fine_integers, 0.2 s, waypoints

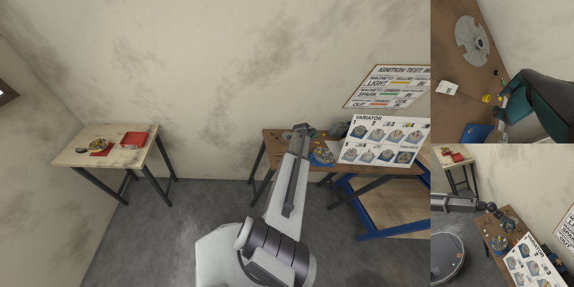R 575 -554 48, -32 -55 -77, 86 -51 0, 9, tips 15 28 122, 15 68 123, 7 36 87, -9 31 78, -18 32 70. Base. Camera 31 158 760, 65 -9 -75, -14 -99 0
57451,-55448,4789,23171,13275,-8416,898,1520,2789,12186,1494,6789,12288,668,3584,8658,-904,3142,7846,-1796,3218,7000,0,0,0

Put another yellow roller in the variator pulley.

57662,-55418,4237,22825,13243,-8758,865,1523,2852,12188,1558,6737,12315,668,3592,8674,-909,3111,7746,-1752,3233,7058,0,4,3
